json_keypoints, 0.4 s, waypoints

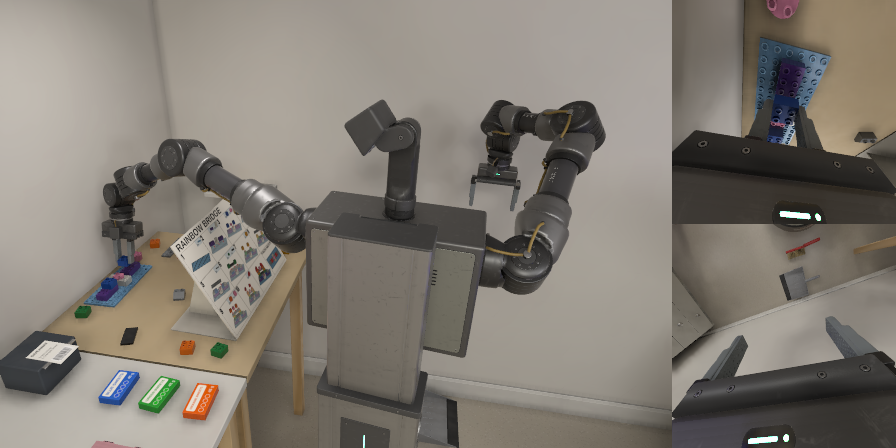R 563 -205 248, 0 0 -100, 0 100 0, 110. L 175 869 65, -20 -4 -98, 16 -99 0, 31. Base. Camera -839 -133 833, 85 26 -45, 30 -95 1
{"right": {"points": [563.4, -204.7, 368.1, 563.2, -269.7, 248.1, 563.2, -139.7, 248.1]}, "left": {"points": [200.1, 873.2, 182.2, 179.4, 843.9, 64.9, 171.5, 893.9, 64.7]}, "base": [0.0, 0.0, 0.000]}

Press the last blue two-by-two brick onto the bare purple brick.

{"right": {"points": [563.1, -205.1, 368.1, 562.9, -270.1, 248.1, 563.0, -140.1, 248.1]}, "left": {"points": [200.9, 872.7, 179.0, 178.0, 858.7, 61.6, 175.0, 878.5, 61.6]}}
